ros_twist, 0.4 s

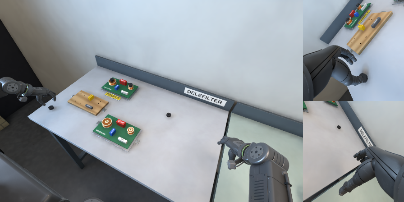R 524 -472 153, 0 0 -100, 86 50 0, 81, tips 13 -10 103, 18 89 104, 3 90 105, -11 90 102, -24 88 86. L 427 472 68, 0 -1 -100, -97 25 -1, 41, tips 12 -12 104, 20 -66 105, 5 -66 105, -8 -34 55, -18 -32 50. Base. Camera 144 -328 731, 62 30 -72, 46 -89 2

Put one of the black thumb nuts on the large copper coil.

right_twist: {linear: {x: 0.000, y: 0.000, z: 0.000}, angular: {x: 0.00, y: 0.00, z: 0.00}}
right_gripper: {position: 0.081}
right_thumb: {thumb_x: 0.000, thumb_y: 0.000, thumb_z: 0.000}
right_index: {index_x: 0.000, index_y: 0.000, index_z: 0.000}
right_middle: {middle_x: 0.000, middle_y: 0.000, middle_z: 0.000}
right_ring: {ring_x: 0.000, ring_y: 0.000, ring_z: 0.000}
right_little: {little_x: 0.000, little_y: 0.000, little_z: 0.000}
left_twist: {linear: {x: -0.002, y: 0.013, z: -0.006}, angular: {x: 0.00, y: 0.00, z: 0.00}}
left_gripper: {position: 0.041}
left_thumb: {thumb_x: 0.000, thumb_y: 0.000, thumb_z: 0.000}
left_index: {index_x: 0.000, index_y: 0.000, index_z: 0.000}
left_middle: {middle_x: 0.000, middle_y: 0.000, middle_z: 0.000}
left_ring: {ring_x: 0.000, ring_y: 0.000, ring_z: 0.000}
left_little: {little_x: 0.000, little_y: 0.000, little_z: 0.000}
cmd_vel: {linear: {x: 0.000, y: 0.000}, angular: {z: 0.000}}
